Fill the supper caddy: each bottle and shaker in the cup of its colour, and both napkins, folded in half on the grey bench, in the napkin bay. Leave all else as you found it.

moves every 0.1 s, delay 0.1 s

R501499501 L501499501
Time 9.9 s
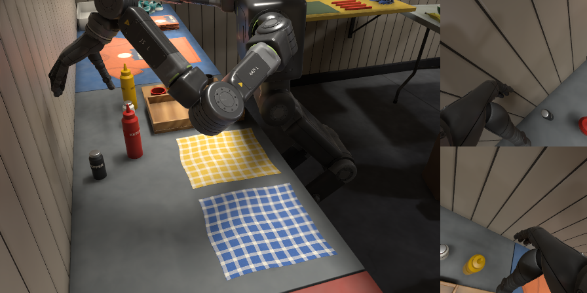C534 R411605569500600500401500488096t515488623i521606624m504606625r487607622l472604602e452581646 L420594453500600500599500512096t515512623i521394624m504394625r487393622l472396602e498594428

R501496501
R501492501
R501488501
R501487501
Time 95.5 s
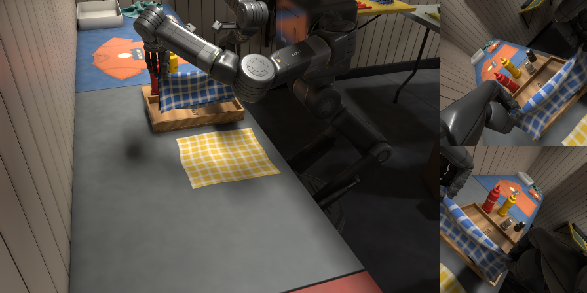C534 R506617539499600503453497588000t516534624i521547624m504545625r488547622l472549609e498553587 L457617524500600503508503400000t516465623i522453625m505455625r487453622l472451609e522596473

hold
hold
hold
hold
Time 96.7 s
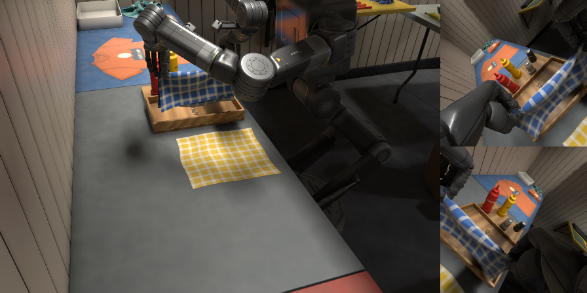C534 R506617539499600502453497588000t516534624i521547624m504545625r488547622l472549609e498553588 L457617525500600503508503400000t516465623i522453625m505455625r487453622l472451609e522596473

hold
hold
R501508502 L501508502
R501518504500499500500 L502518503500499500500
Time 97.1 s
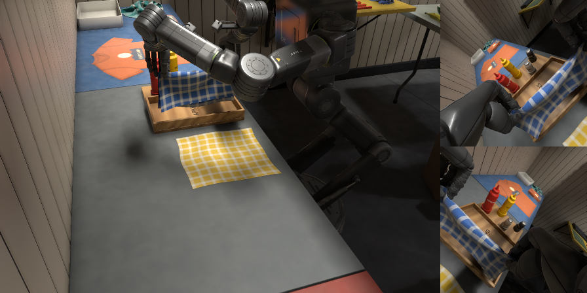C534 R506617539499600502453497588000t516534624i521547624m504545625r488547622l472549609e498553588 L457617525500600503508503400000t516465623i522453625m505455625r487453622l472451609e522596473

R500529509500498500500e490517502 L501529507
R498533514e484526506 L499533512500498500500
R495533521e479531513 L496533520
R493530527e477535519 L493530527
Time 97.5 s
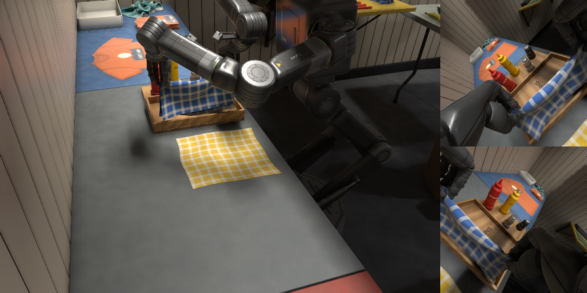C534 R506627542499600503451497587000t516534624i521547624m504545625r488547622l472549609e495559588 L457627527500600503509503400000t516465623i522453625m505455625r487453622l472451609e523601473

R492527530e479529523 L492526530
R492527531e481529524 L492527531
R492526530e484527524 L492526530
R493527530e488518522 L492527529
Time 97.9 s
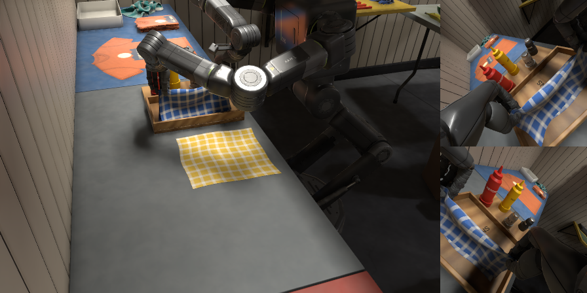C534 R502638553499600502451498587000t516534624i521547624m504545625r488547622l472549609e486571597 L453638537500600503510503401000t516465623i522453625m505455625r487453622l472451609e520607479

R492527530e493498520 L492526530
R492526529e498486514 L493526529
R494524522e500485508 L495525523
R497520514e500495503 L497520514
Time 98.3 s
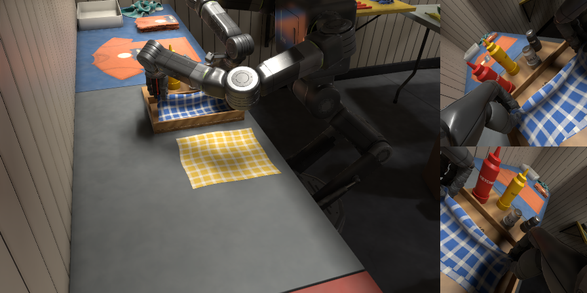C534 R499650564499600502451497587000t516534624i521547624m504545625r488547622l472549609e483573604 L450650549500600503510503401000t516465623i522453625m505455625r487453622l472451609e516611488

R499512506 L499512506
hold
hold
hold
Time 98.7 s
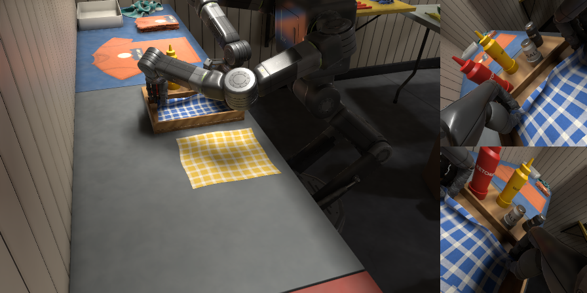C534 R498655568499600502451497587000t516534624i521547624m504545625r488547622l472549609e483572605 L449655552500600503510503401000t516465623i522453625m505455625r487453622l472451609e516613491

hold
hold
hold
R500499500
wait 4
R501498500t501510497i500496498m500501499r500503500l499502501 Lt501493497i498504498m500499499r500497500l500497500
Rt500498499i501510502m500514501r499514502l497511502 L501498501t500504500i500489502m499486502r499486502l498488502
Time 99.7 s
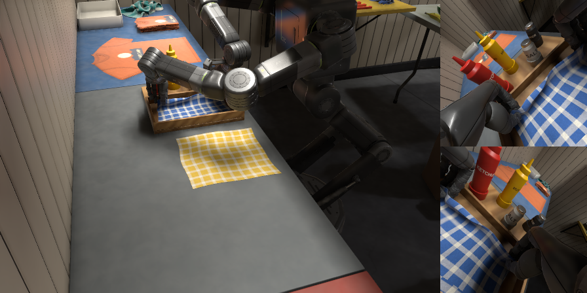C534 R498655567499600502451497587000t516534624i521547624m504545625r488547622l472549609e483572605 L449655552500600503510503401000t516465623i522453625m505455625r487453622l472451609e516613491

R501497501t499485501i501527502m500524502r499525502l498523501 L501497501t500516501i501477502m499474503r500473501l498476501
Rt500481500i500531501m500526501r500523500l501527499 Lt500521502i500469502m500467502r500475500l500475500
R501497501i500524499m500516500 L501497500i499481499m500478499r501485499
R501496500t500492500m500512499r501508498l502510499 L501496500i499489499m500490498r501491499l501491499
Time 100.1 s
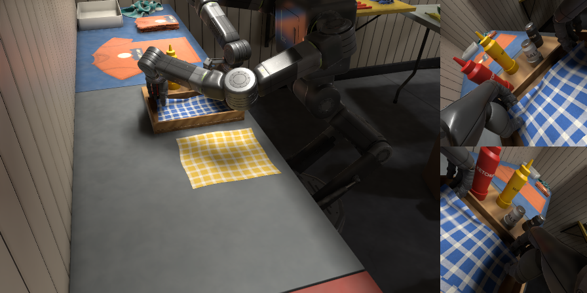C534 R498655567499600502451497587030t515522624i521568627m504567626r487569624l470570611e483572605 L449655552500600503510503401032t515478624i522432627m504430627r487430623l470429611e515613491

R501489500i500504499r500507499l501505499 L501489500r501494499l502494499
R501481500500499500500r500505499 L501480500r500496499l501496499
R502469498500497500500 L503468496499498500500
R503461495500493500500e508469504 L506461490499496500500
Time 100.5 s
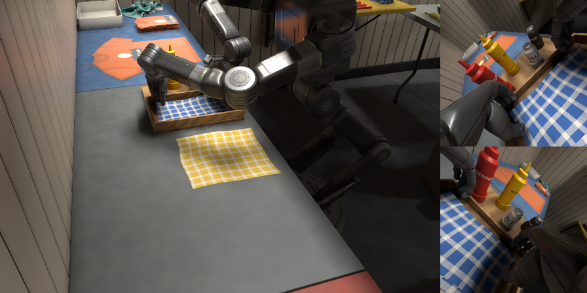C534 R498650567499600502450497587050t515514624i521579625m504579625r487579622l472582609e484568606 L449650552500600503510503401051t515486625i521421626m504420625r488420622l472419609e515610490

R505465491500488500500e513464497 L510466481500492500500
R506477488500484500500e512474493 L514478473500489500500
R505489489500487500500e507487494 L516488465500486500500
R503495493500492500500e502497497 L518493462500484500500
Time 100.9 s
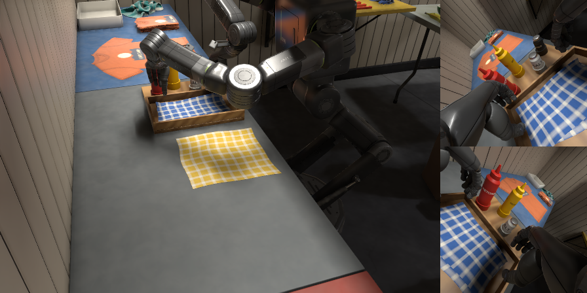C534 R499639564499600502439498579050t515514624i521579625m504579625r487580621l472582609e487558606 L452639545500600502519502402051t515486625i521421626m504420625r487420621l472418609e518608482

R503497492500490500500e499505497 L519496461500484500500
R505496488500485500500e496512497 L520495462500484500500
R506495485500481500500e495517496 L521496462500484500500
R505495483500481500500e495517496 L521495462500483500500e535496467
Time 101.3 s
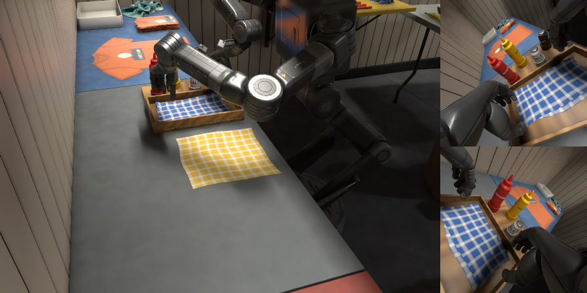C534 R500637560498600502427497568050t515514624i521579625m504579625r487580621l472582609e487559604 L459637530499600502540502408051t515486625i521421626m504420625r487420621l472418609e530608466

R503495483499482500500e495517497 L522495463500483500500e536494470
R502495485499483501500e496515498 L523495464500484500500e537494473
R502496487499485501500e498510498 L524496464500484499500e539495475
R501497487500486500500 L524495464500484499500
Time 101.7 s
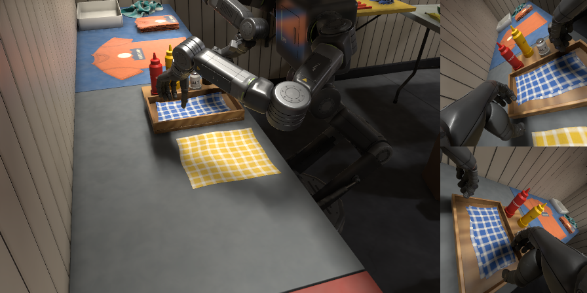C534 R502635553498600501412498548050t515514624i521579625m504579625r487580621l472582609e486566603 L468635515498600502560503420051t515486625i521421626m504420625r487420621l472418609e545607454

R501496483500485500500 L525495464500483500500
R500495480500482500500 L526495466500483500500
R499494478499480500500e501502497 L526495466500483500500
R499494478499481500500e498511498 L526495467500483500500
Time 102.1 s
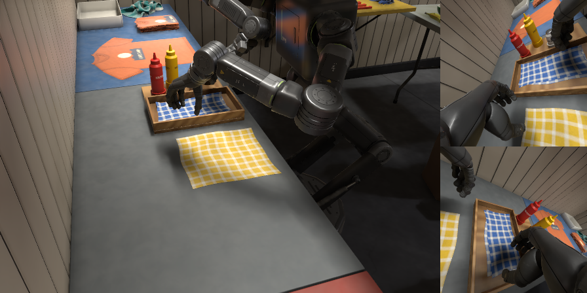C534 R502634546498600501404497528050t515514624i521579625m504579625r487580621l472582609e486565601 L478634500498600502577503436051t515486625i521421626m504420625r487420621l472418609e561604445

R498496481499484500500e498511498 L527496467500483499500
R498495482499486500500e500503498 L528494468499483500500
R498496480500484500500 L528495469499483500500
R498495476500482501500 L528495470500483500500
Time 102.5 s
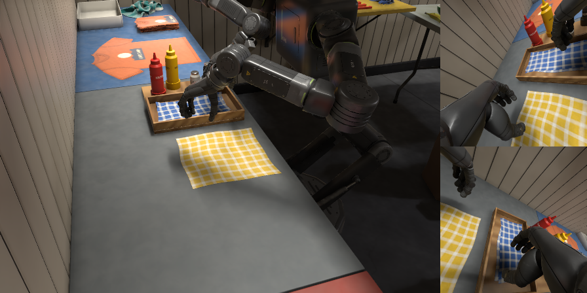C534 R501632538498600500400498505050t515514624i521579625m504579625r487580621l472582609e486568601 L488632487497600501589503455051t515486625i521421626m504420625r487420621l472418609e578599441

R497494472499481501500e500506496 L526495472500484500500
R497495471499481500500e498514496 L526495474500485500500
R497495471499481499500e499513495 L526495476500485499500
R496496471500481500500e501508493 L526496476500485499500
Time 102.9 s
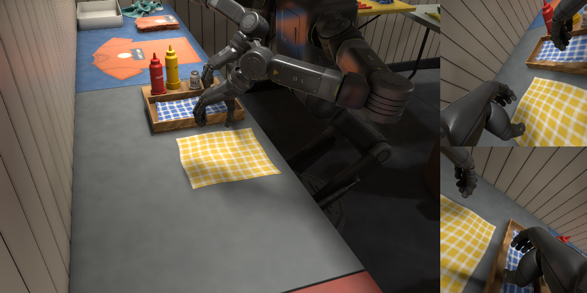C534 R500631525498600500403498477050t515514624i521579625m504579625r487580621l472582609e486571599 L500631474497600500598503479051t515486625i521421626m504420625r487420621l472418609e599590440

R497495473499483501500e501510493 L528495474500483500500
R497496477499485501500e500516493 L530495474500483500500
R499496483499489500500e500512495 L526495477500485500500
R499497488500492500500e501507495 L519497483500489500500
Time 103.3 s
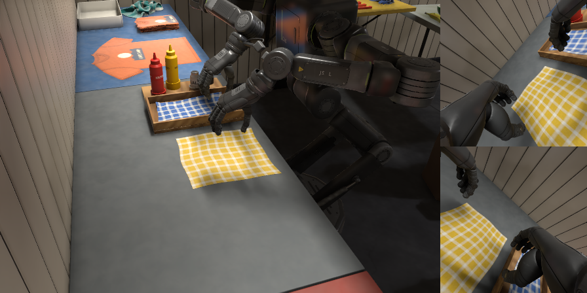C534 R498629515497600499410497458050t515514624i521579625m504579625r487580621l472582609e486574597 L510629465497600500600503499051t515486625i521421626m504420625r487420621l472418609e611583443

R499498494e501501497 L510497491500493500500
hold
R499499501499500500500 L500499501
hold
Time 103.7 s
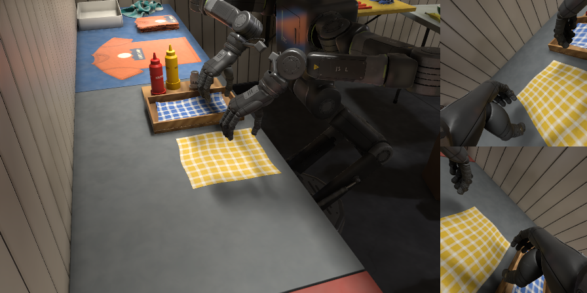C534 R498629512497600499413497451050t515514624i521579625m504579625r487580621l472582609e486576596 L515629460497600500599503510051t515486625i521421626m504420625r487420621l472418609e617579446

hold
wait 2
R500500502
hold
hold
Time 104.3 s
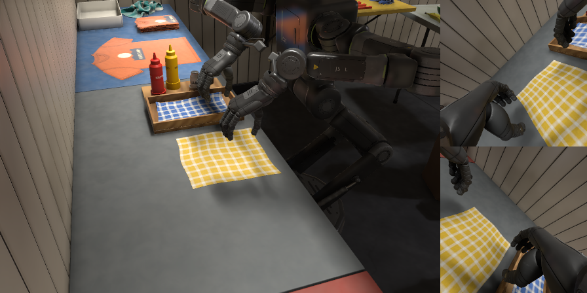C534 R498629512498600498413497451050t515514624i521579625m504579625r487580621l472582609e485576597 L515629460497600500599503510051t515486625i521421626m504420625r487420621l472418609e617579446

hold
R500507501 L499507501
R499517501500501499500 L498517500
R498532501501502499500e499531495 L496532500500500499500
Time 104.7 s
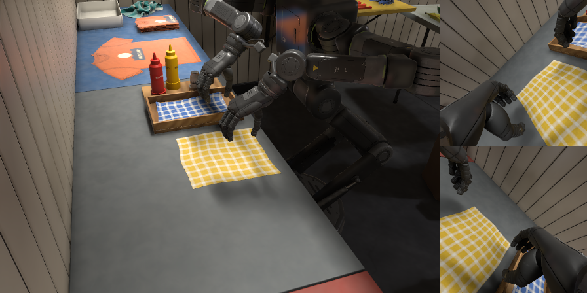C534 R498631512498600498413497451050t515514624i521579625m504579625r487580621l472582609e485576597 L514631460497600500599503510051t515486625i521421626m504420625r487420621l472418609e617579445

R497542500500503499500e499548496 L494541500
R496550500500503499500e501556497 L493549500500500499500
R495552501500503500500e505556499 L493551500499500499500
R497548501500503500500e507550500 L495547500
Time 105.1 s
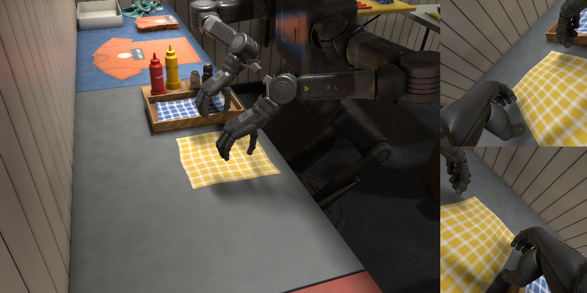C534 R496648512499600499411499454050t515514624i521579625m504579625r487580621l472582609e485592596 L512648459499600500600501510051t515486625i521421626m504420625r487420621l472418609e612582444

R499539501500502500500e509544501 L496539501
R500528501e507530500 L499528501500500500500
R500518502e505517500 L500518501
R500509501 L500509501
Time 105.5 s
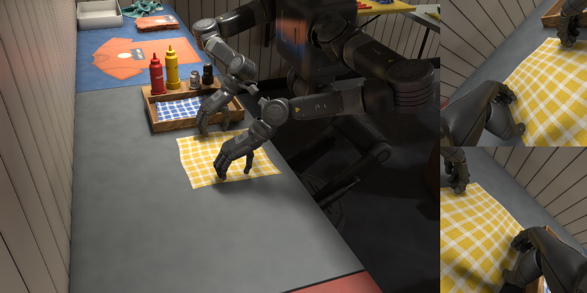C534 R496663512499600500410499456050t515514624i521579625m504579625r487580621l472582609e488609597 L511662459499600500600501509051t515486625i521421626m504420625r487420621l472418609e607587442

hold
L501502501t500499500
Lt501499500
hold
R499502501t500506500i500495500m500495500r500495500l500493500 L500501500t501495500i500506500m500505500r500505500l500506500
R498501501 L499501500
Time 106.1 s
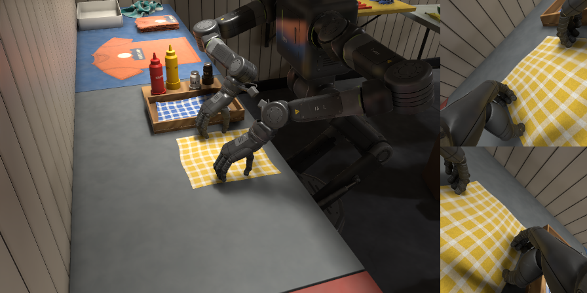C534 R496663512499600499410499456050t515514624i521579625m504579625r487580621l472582609e488611597 L511663459499600500600501509051t514486624i521421626m504420625r487420621l472418609e606587442

R497501500i500495500m500495500r500495500l500494500 L498500500i500506500m500505500r500505500l500505500
R496501500t500501500i500496500m500495500r500495500l500494500 L497500500t500499500i500507499m500505500r500505500l500505500
R495501500i500496500m500495500r500495500l501494500 L496500500i500507499m500505500r500505500l500505500
R495501500t501501500i500496500m500495500r500495500l501494500 L496500500i500507500m500505500r500505500l500505500
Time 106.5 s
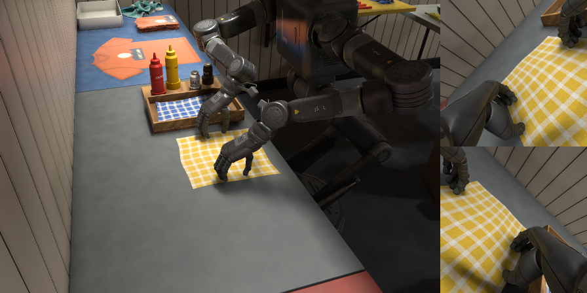C534 R496663512500600500410500456045t514514625i521573625m504573625r487574621l472574609e488610597 L510663459499600500600501509045t515486624i521427626m504426625r487426621l472425609e606588442

R495501500i500496500m500495500r500495500l500495500 L496500500m500505500r500505500l500505500
R496501500t500503500i500496500m500495500r500495500l500495500 L496500500i500505500m500505500r500505500l500505500
R496501499t500503500i500496500m500495500r500495500l500496500 L496500500i500506500m500505500r500505500l501505500
R496501499i500496500m500495500r500495500l500495500 L497500500i500506500m500506500r500505500l501505500
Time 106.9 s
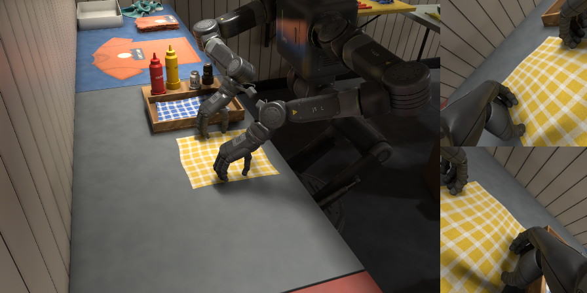C534 R494663511500600500410499456043t515509625i521567625m504567625r487566621l472566609e488610597 L509663459499600500600501509040t515488625i521435626m504432626r487434621l472433609e604589441

R496501499i500496500m500495500r500495500l500496500 L497500500i500506500m500506500r500505500l500505500
R496501500i500496500m500495500r500495500l500496500 L497500500i500507500m500506500r500505500l500505500
R496501500i500496500m500495500r500495500l500496500 L497500500i500507500m500506500r500505500l500505500
R496501500i500496500m500495500r500495500l500496500 Li500507500m500506500r500505500l500505500
